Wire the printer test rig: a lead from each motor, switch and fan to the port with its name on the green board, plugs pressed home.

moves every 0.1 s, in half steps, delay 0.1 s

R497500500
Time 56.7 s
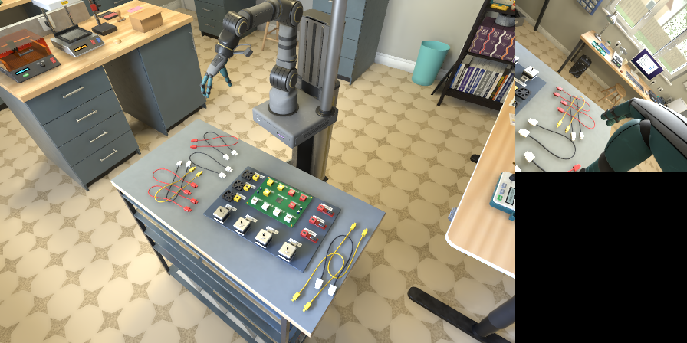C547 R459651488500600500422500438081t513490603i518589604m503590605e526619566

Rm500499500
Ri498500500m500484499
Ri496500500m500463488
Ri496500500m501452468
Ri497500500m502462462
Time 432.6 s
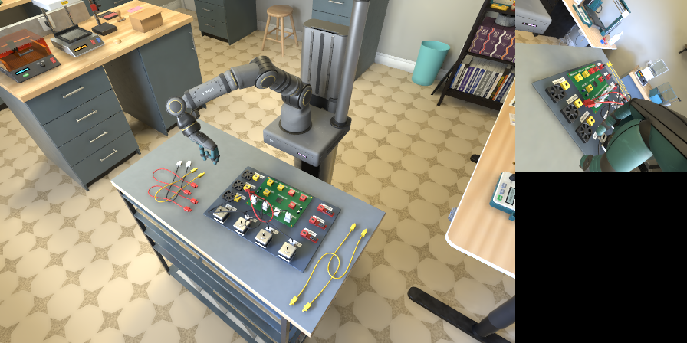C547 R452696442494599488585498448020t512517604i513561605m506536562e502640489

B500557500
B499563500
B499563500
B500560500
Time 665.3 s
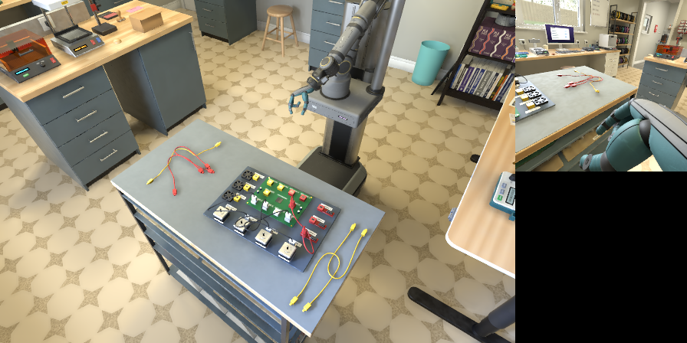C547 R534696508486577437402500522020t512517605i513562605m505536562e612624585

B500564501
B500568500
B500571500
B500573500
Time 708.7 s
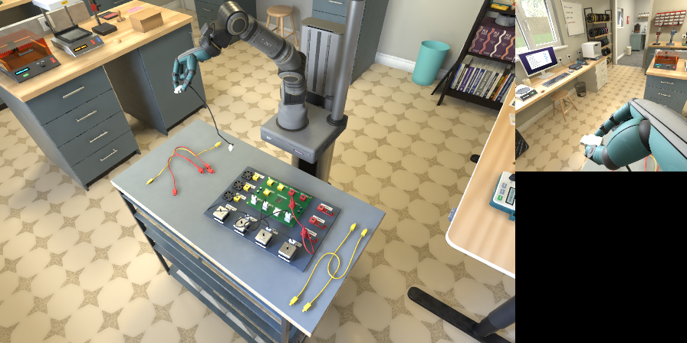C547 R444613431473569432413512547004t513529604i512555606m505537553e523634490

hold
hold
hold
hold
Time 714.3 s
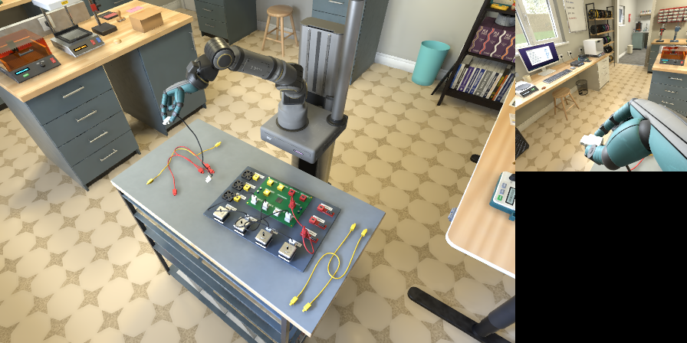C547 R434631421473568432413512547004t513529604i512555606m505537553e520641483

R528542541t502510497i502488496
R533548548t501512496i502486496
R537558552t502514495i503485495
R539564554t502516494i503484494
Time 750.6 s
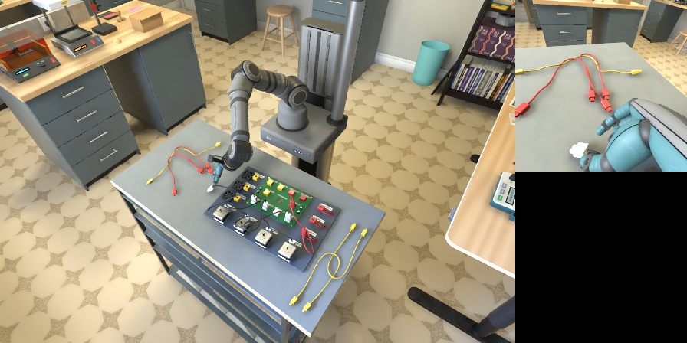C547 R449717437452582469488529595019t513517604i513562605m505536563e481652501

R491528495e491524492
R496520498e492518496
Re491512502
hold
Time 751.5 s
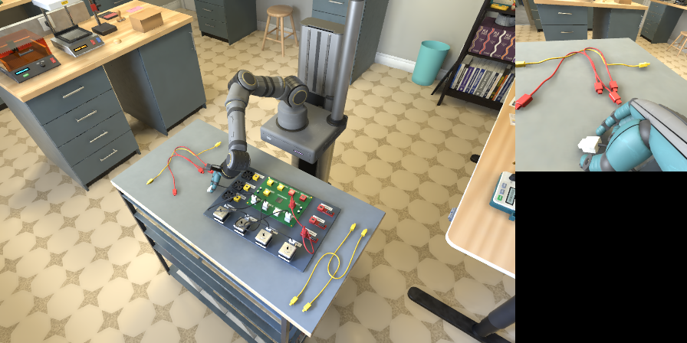C547 R447722436451582469487528595018t513518604i513561605m505536563e479656500

Rt500504500i500495500
Rt500504500i500495500
Rt500504500i500495500
Rt500504500i500495500
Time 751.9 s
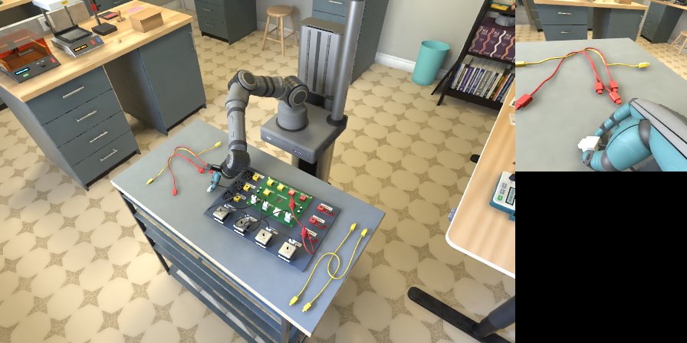C547 R447722436451582469487528595010t513523604i513555605m505536563e479656500

Rt500504500i501495500
Rt500502499i500497499
Rt500507498i501493497m500500498
Rt501512496i502488495m500500497
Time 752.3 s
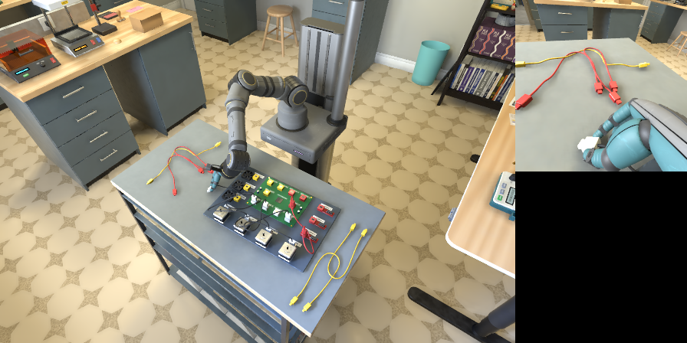C547 R447722436451582469487528595007t513524605i513552606m505536563e479656500

Rt501513496i502487496
Ri502488496m500500497
R500492500t501513496m500500497
R499482498
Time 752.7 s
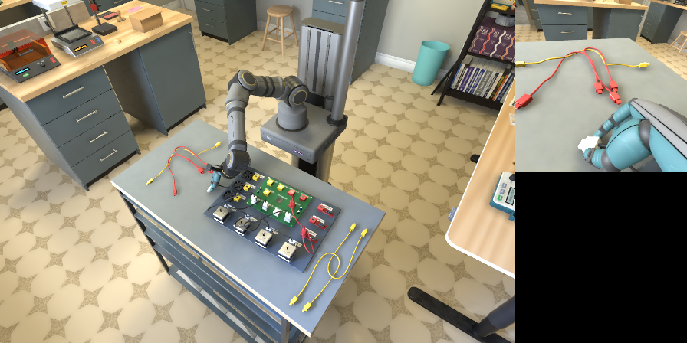C547 R447722436451582470487528595006t513526604i513551605m505537559e480656500

R503464495m500500497
R505452491
R509446485
R507452487t502513496m500500498
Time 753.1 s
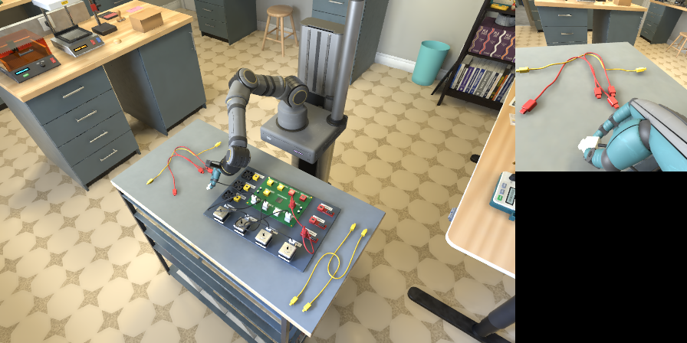C547 R448715435451582470487528595006t513526604i513551605m505537556e481654500

R505470491
hold
Rm500501498
hold
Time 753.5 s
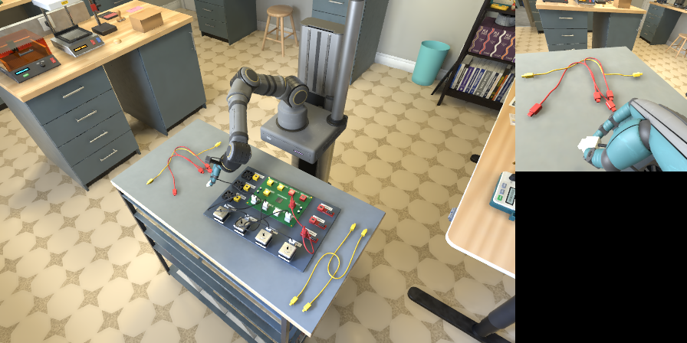C547 R449711433451582470487528595006t513526604i513551605m505537554e482653499

hold
R502494499500494503500
R504486499499488506500
R509476498499478514500
R513468497497470518500e514458527
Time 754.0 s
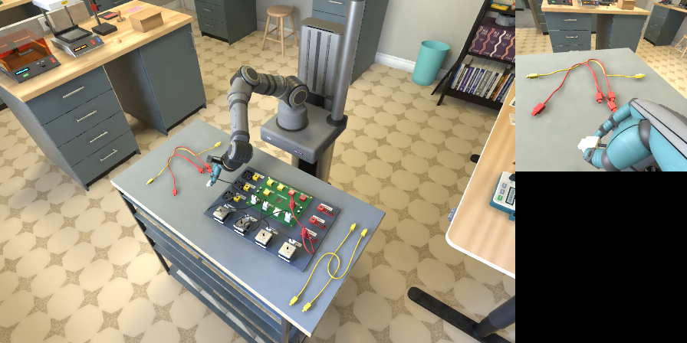C547 R449710433451581467482528594006t513526604i513551605m505538553e482652500

R515462496495464522500
R517460496495460522500
R516460497494460521500
R515462496492460522500
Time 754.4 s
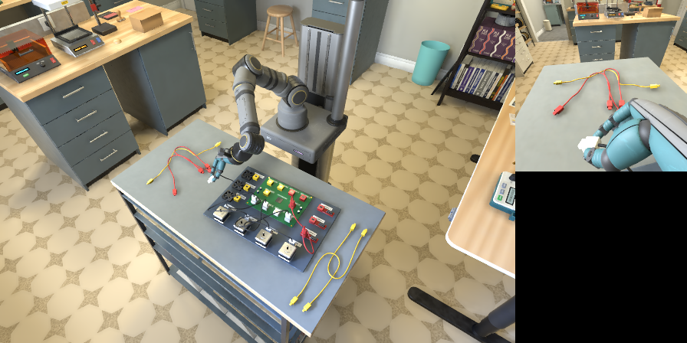C547 R452702432449572452455526586006t513526604i513551605m505538553e485642507

R515462496489460522500
R515462496488460520500
R515466496490460519500
R516472495491460518500
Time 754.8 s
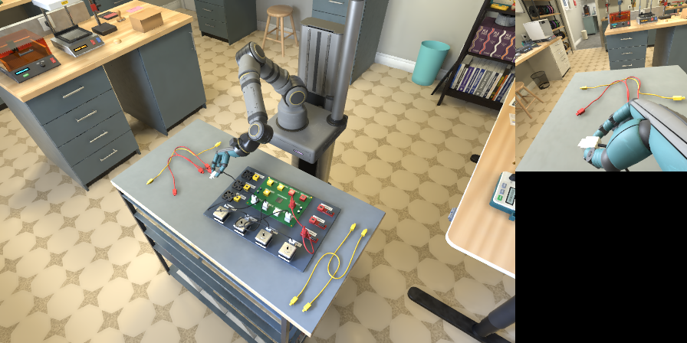C547 R455696430454563437435524572006t513526604i513551605m505538553e488637514

R516484492494460518500
R518492493497460518500
R519496492497460518500
R519498492495458519500
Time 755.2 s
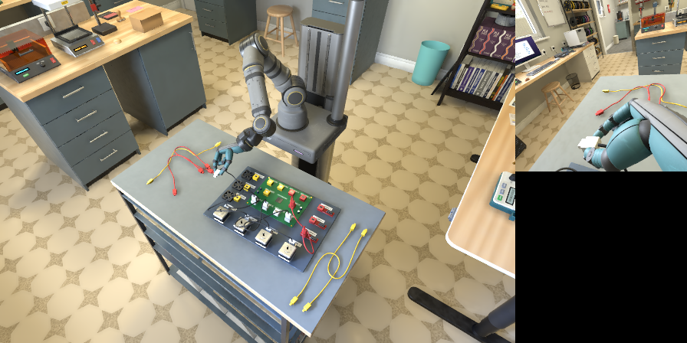C547 R458693429464556425417518553006t513526604i513551605m505538553e491632521

R518498490495458519500e518486529
R518498490495458519500
R520496489500460518500
R521496488504460520500
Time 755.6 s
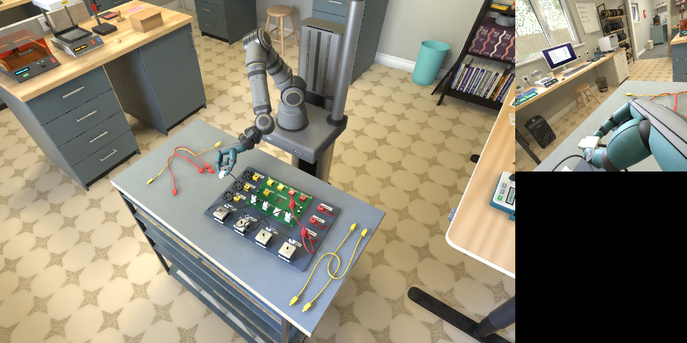C547 R462692427478550416405508530006t513526604i513551605m505538553e494630526

R523496487506460523500
R523496487506460523500
R521496488506462523500
R521494488506462523500
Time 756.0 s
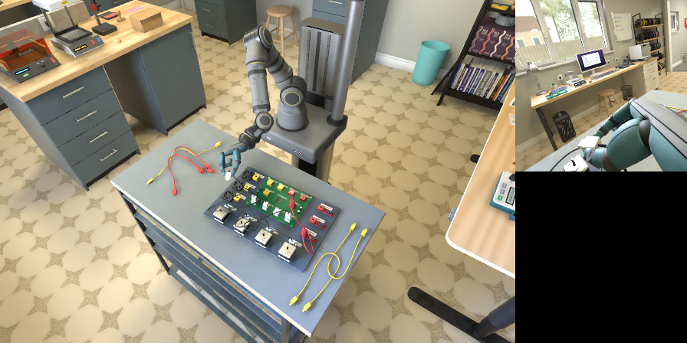C547 R467692424492551414400494506006t513526604i513551605m505538553e495629529

R523494487509464526500
R523494487511464527500
R523494487511466527500
R521494488511468527500
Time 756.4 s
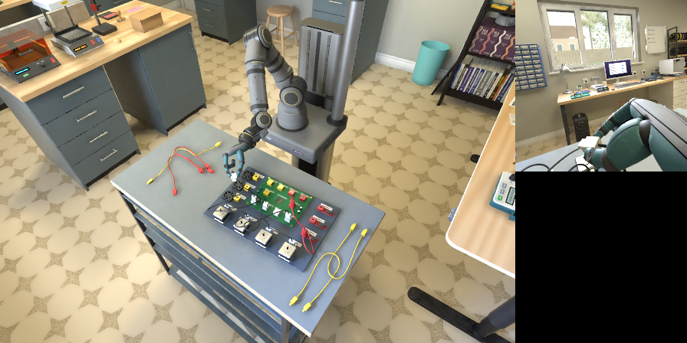C547 R472691422502556417404478483006t513526604i513551605m505538553e495629532

R521494488510468528500
R523494487510468531500
R521494485510468531500
R521494485511470530500
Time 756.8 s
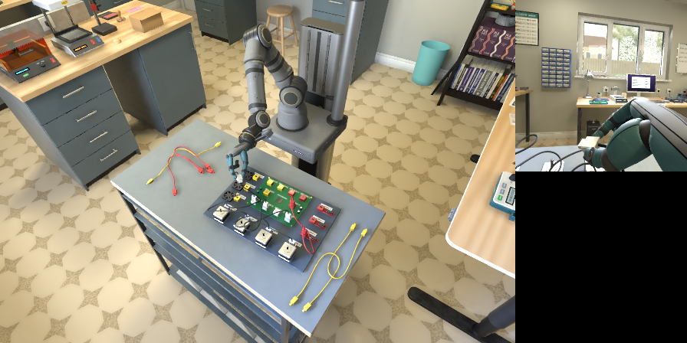C547 R476690420508562422415464463006t513526604i513551605m505538553e495629533

R520494486511470530500
R523496487512470531500
R523496487512470531500t503513496
R523496487510472531500
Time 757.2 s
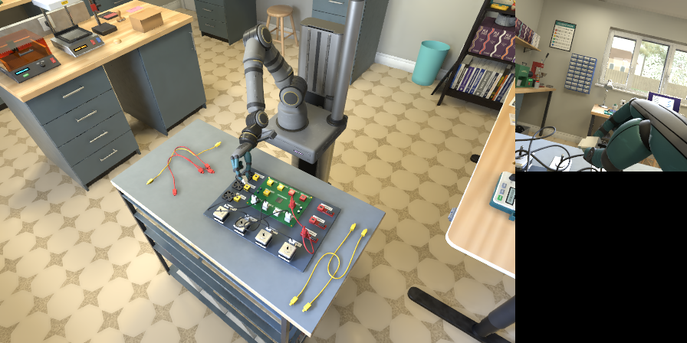C547 R480690418509569428431452445006t513526604i513551605m505538553e495629533

R521494488507472531500
R522496490507472531500
R524496488510470531500
R524498485511468530500
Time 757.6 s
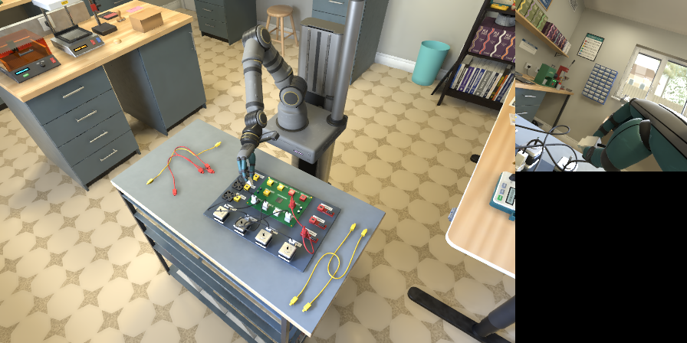C547 R485689415507575434455443431006t515526604i513551605m505538553e494630533

R524498485511468530500
R523498487510468531500
R523498487508468532500
R523498487508468532500
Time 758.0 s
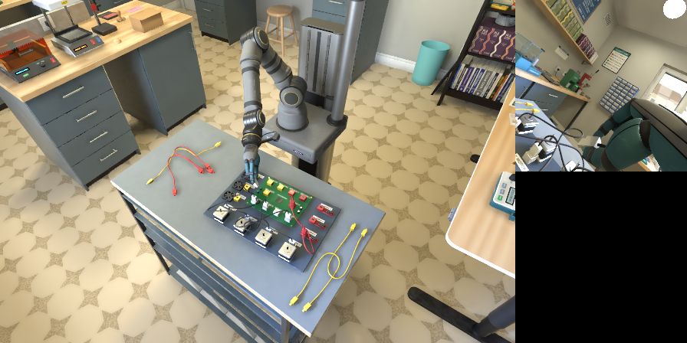C547 R489689413505580440478442422006t515526604i513551605m505538553e492631532

R523498487508468529500
R524500488510468528500
R521500488510468525500t500513496
R521500488513468526500
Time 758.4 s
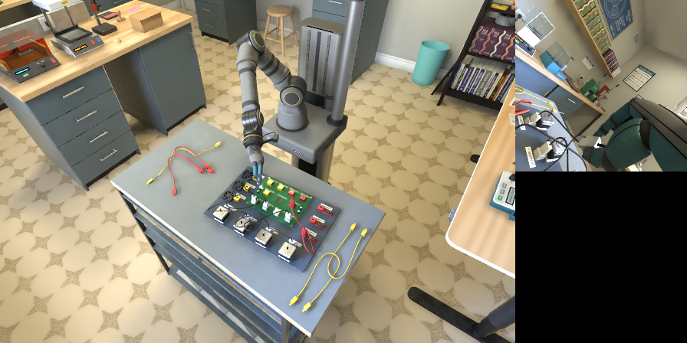C547 R493689411501583445504445417006t515526604i513551605m505538553e488634531

R520500489513468526500
R520502489511468527500
R520502489510468528500
R521504488508466529500
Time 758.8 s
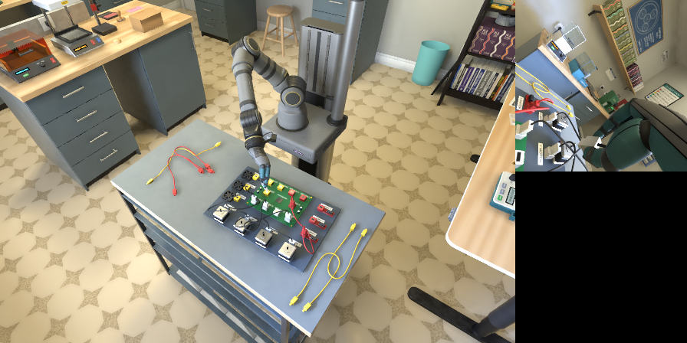C547 R496690409497587451529454416006t514526604i513551605m505538553e483639529

R521510488510466528500
R522516490511466527500
R521524488516468526500
R521526488516470526500
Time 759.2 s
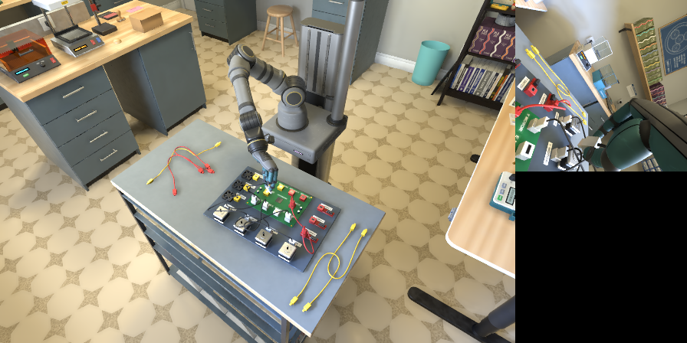C547 R500692407492589455553466423006t514526604i513551605m505538553e479644525

R520528489517470527500
R521530491516470529500
R521530491514468530500
R521532491510470528500
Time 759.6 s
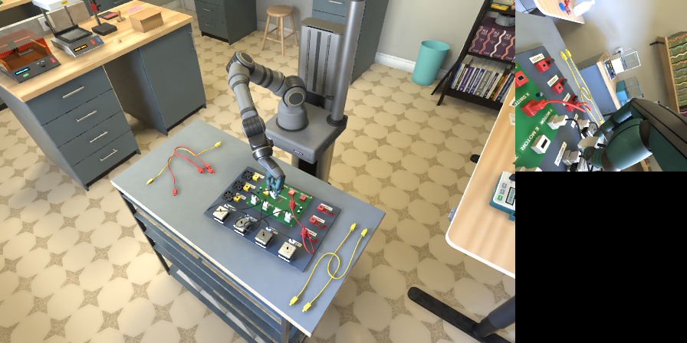C547 R504697406484591462571484432006t514526604i513551605m505538553e478647517

R515540493508476522500
R509550495505484516500
R506548498502490509500
R503540500
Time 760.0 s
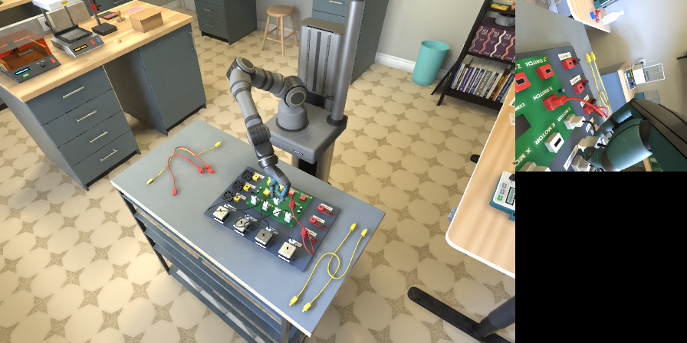C547 R506705404477590463582497442006t514526604i513551605m505538553e478649511

R501524502
hold
hold
hold
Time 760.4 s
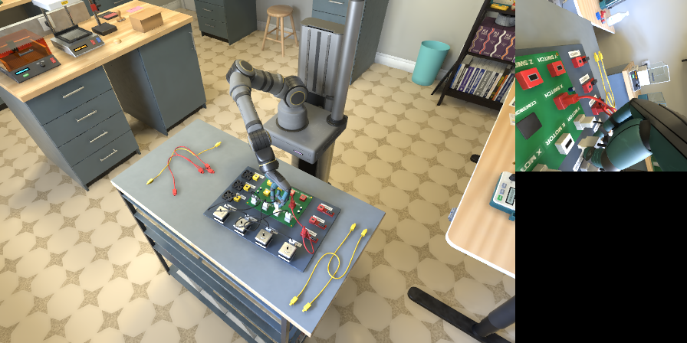C547 R507709404477590463582498443006t514526604i513551605m505538553e478651509

R497504500t500514495i502487495
R497508500t500515495i502486495
R496514501502500499500
R497518503
R498518501
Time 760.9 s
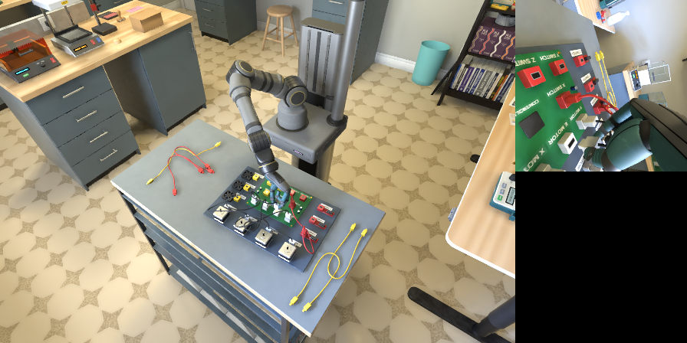C547 R506711404477590463582498443006t513526604i513551605m505538553e477652509

R500516500500498500500
R500512500
R498510501
R498506501
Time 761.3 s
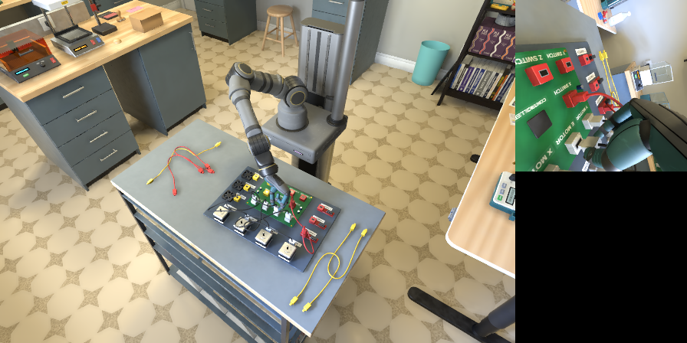C547 R506714404478590463583498444006t513526604i513551605m505538553e477653509

R498504501
hold
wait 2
R500502500t502517494i503484493
R500504500i503483493
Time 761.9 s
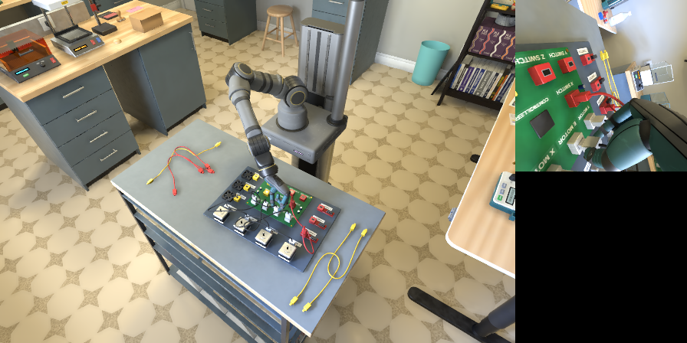C547 R506714405477590463583498444006t513526604i513551605m505538553e477653509

hold
R500504500
hold
hold
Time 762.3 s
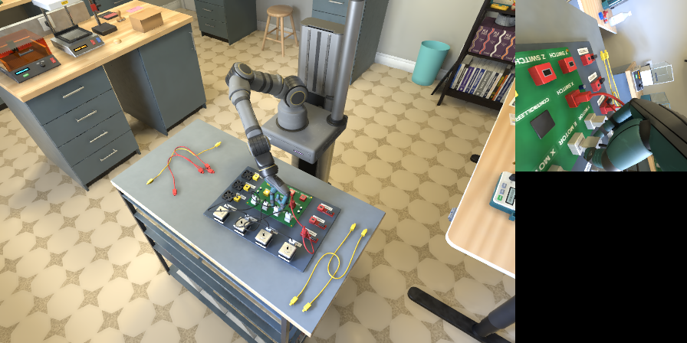C547 R506715405477590463583498444006t513526604i513551605m505538553e477653508

R497502497511500494500
R496502495520500486500t502516495i503485495
R496502495526500481500
R496500495528500480500
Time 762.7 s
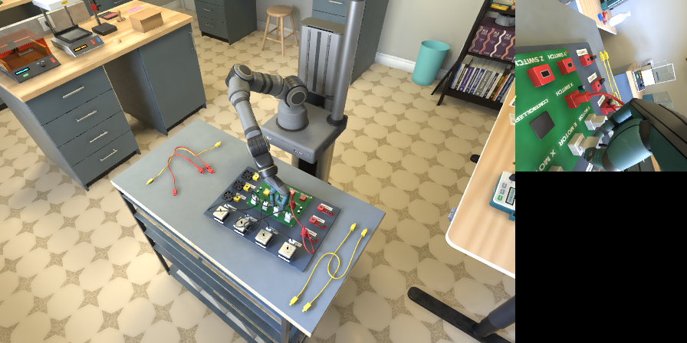C547 R506715404480593468583498444006t512526604i513551605m505538553e476655507

R497502497529500482500
R497502497527498483500t503514495
R497502500518498488500
hold
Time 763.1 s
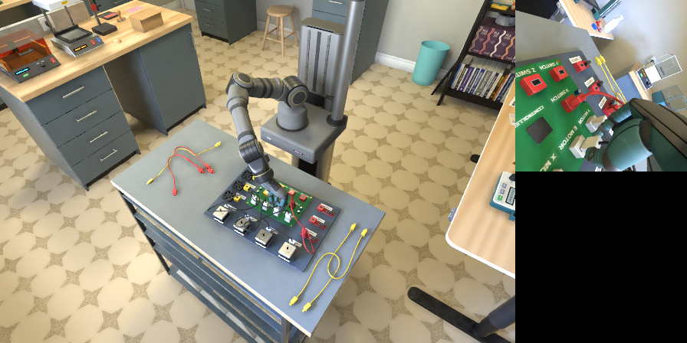C547 R506715404491598484583498444005t512527604i515552605m505538553e477660501

hold
hold
R498504501502494499500t504516494i502481492
R498506501502486499500t505517494
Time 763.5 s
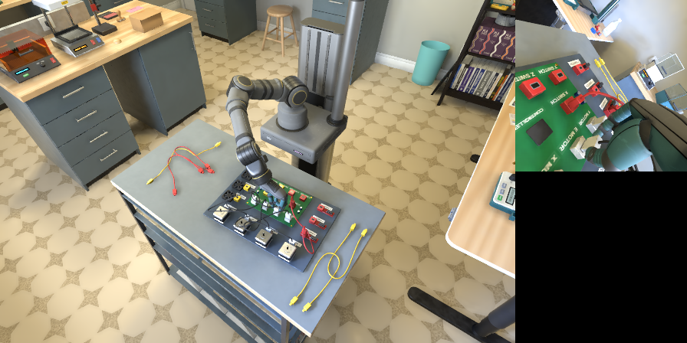C547 R506715404494599487583498444005t512527604i515552605m505538553e477661500

R498506501500482500500
R498506501500482500500
R498508501500486500500
hold
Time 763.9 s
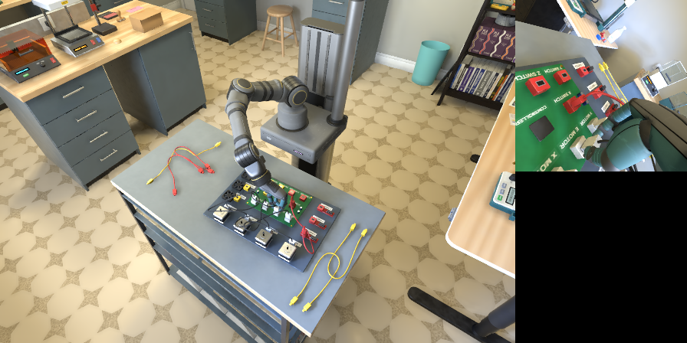C547 R506715404495599486587498452005t514527604i515551605m505538553e477663498

hold
hold
R500508500t502521492i502478490
Rt503526488i504474486
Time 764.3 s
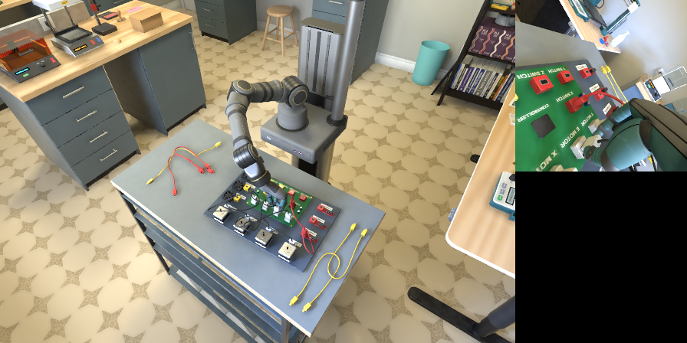C547 R506715404495599486589498455005t515527604i515551605m505538553e477664498

R500510500t503527488i504473486
hold
R500512500
hold
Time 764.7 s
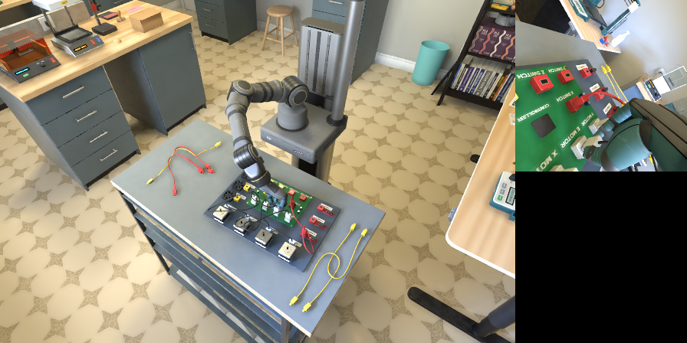C547 R506715404495599486589498455005t515527604i513550605m505538553e477664497

R498512501
R498512501
R498514501
hold
